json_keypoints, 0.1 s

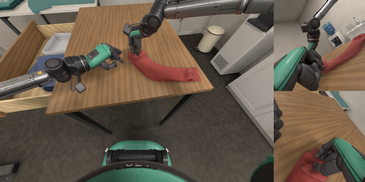R 611 9 858, 0 0 -100, 82 57 0, 12, tips 15 33 124, 21 60 126, 4 61 125, -12 61 122, -28 63 109. L 500 69 891, 41 -58 -70, -41 57 -71, 0, tips 21 -44 81, 17 -48 125, 6 -44 74, -10 -40 66, -22 -39 60. Base. Head 0 46. Camera 177 0 1185, 51 0 -86, 0 -100 0
{"right": {"points": [611.0, 8.8, 978.0, 597.3, -0.4, 858.0, 623.8, 18.2, 857.9], "thumb": [15.0, 33.2, 124.0], "index": [21.1, 59.9, 125.7], "middle": [4.2, 61.4, 125.4], "ring": [-12.2, 61.4, 121.9], "little": [-27.8, 62.9, 109.5]}, "left": {"points": [450.9, 138.9, 975.0, 495.8, 74.6, 883.7, 504.1, 63.3, 897.9], "thumb": [21.1, -44.2, 80.8], "index": [17.5, -48.1, 124.7], "middle": [6.1, -43.8, 74.4], "ring": [-10.0, -39.9, 66.4], "little": [-22.1, -38.7, 59.5]}, "base": [0.0, 0.0, 0.000], "head": [0.001, 0.801]}

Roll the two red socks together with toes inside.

{"right": {"points": [608.3, 6.9, 975.5, 597.5, -0.3, 855.6, 618.1, 14.1, 855.5], "thumb": [15.0, 36.2, 124.9], "index": [21.1, 53.9, 125.7], "middle": [4.2, 56.4, 125.4], "ring": [-12.2, 55.4, 121.9], "little": [-27.8, 56.9, 109.5]}, "left": {"points": [451.1, 139.0, 975.0, 496.0, 74.7, 883.7, 504.3, 63.4, 897.9], "thumb": [21.1, -44.1, 80.8], "index": [17.5, -47.9, 124.7], "middle": [6.2, -43.1, 74.7], "ring": [-10.0, -40.2, 66.6], "little": [-22.3, -38.4, 59.5]}, "base": [0.0, 0.2, 0.000], "head": [0.001, 0.799]}
